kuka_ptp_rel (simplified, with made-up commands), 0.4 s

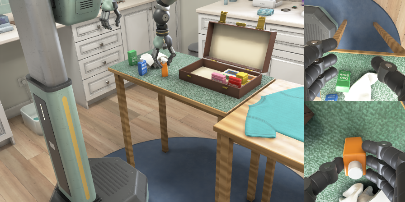R joints 85 35 -115 113 -65 -14 21, 415 -157 868, -1 0 -100, -82 57 1, 26, tips 0 -22 144, 23 19 146, 0 22 147, -23 21 146. L joints 106 53 -118 122 -72 1 -23, 435 267 991, -1 0 -100, 100 2 -1, 46, tips 0 33 145, 23 -31 147, 0 -32 147, -23 -31 147. Torso joints 819. Base. Camera -583 -1195 1462, 57 66 -49, 73 -68 -8

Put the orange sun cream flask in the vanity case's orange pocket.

R: PTP_REL {A1 0.13, A2 -0.06, A3 0.11, A4 0.16, A5 -0.18, A6 0.09, A7 0.24}
R: GRIP(9.9)
R: SET_thumb({thumb_x 0.0, thumb_y 1.6, thumb_z 0.2})
R: SET_index({index_x 0.0, index_y -1.0, index_z -0.5})
R: SET_middle({middle_x 0.0, middle_y -3.6, middle_z -0.4})
R: SET_ring({ring_x 0.0, ring_y -3.0, ring_z -0.6})
L: GRIP(47.3)
